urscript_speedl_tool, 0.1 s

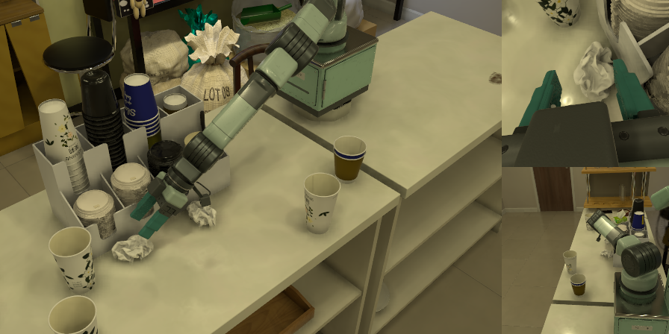R -253 938 937, -65 67 -36, -42 7 90, 61. Camera 1032, 0 63 77, 100 0 0

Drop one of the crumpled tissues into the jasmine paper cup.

speedl(in_tool([-0.033, 0.012, 0.084, 0.00, 0.00, 0.00]), a=5)
rq_move(89)
